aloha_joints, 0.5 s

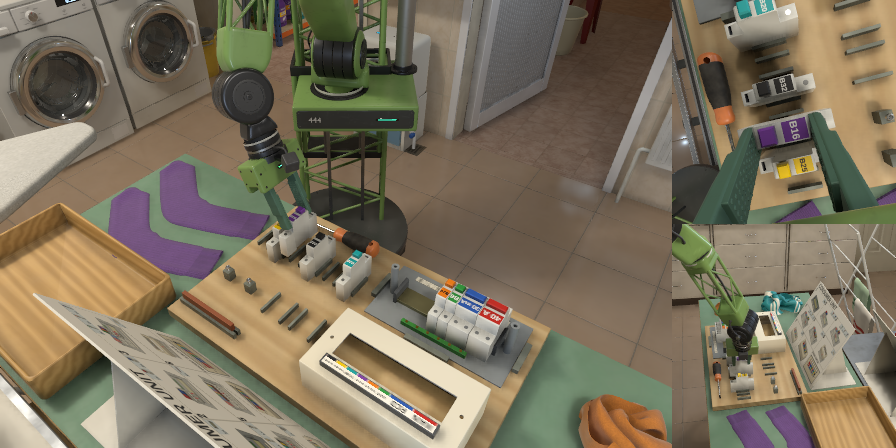R joints 12 30 122 53 27 66, 744 -53 123, 23 33 -92, 81 -58 0, 43. Torso joints 581. Base. Camera 1437 62 720, -75 -5 -66, -4 100 -3
[0.207, 0.531, 2.135, 0.922, 0.478, 1.153, 0.42, 0.581, 0.000, 0.000, 0.000]

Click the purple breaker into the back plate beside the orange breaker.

[0.149, 0.459, 2.056, 0.738, 0.560, 1.421, 0.33, 0.581, 0.000, 0.000, 0.000]
